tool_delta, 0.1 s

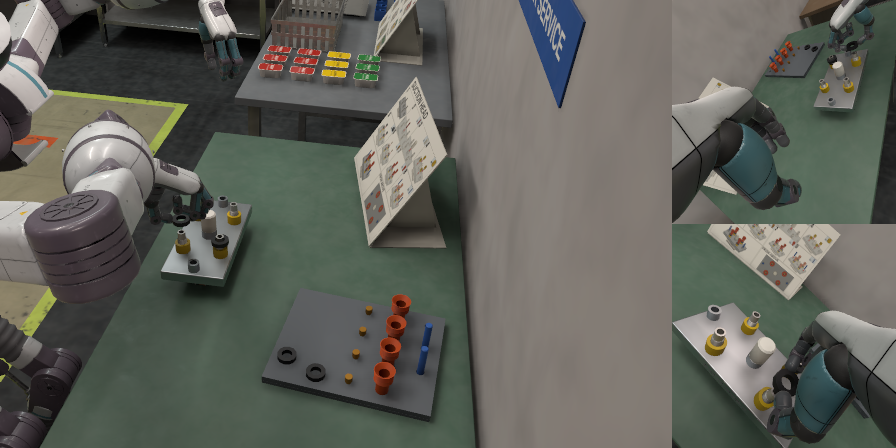R -278 836 1119, 1 100 0, 97 -1 23, 18, tips 25 31 133, 26 84 135, 9 56 78. L -256 678 1570, 0 100 0, -62 0 78, 50, tips 21 -23 153, 30 -93 155, 6 -94 154. Base. Camera 981, 4 59 81, 100 -6 0

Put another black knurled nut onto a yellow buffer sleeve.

R500499515500500500498t499500500i500496499m500500501 L500500500500500500499t500500500i500500500m500500500 B500500500
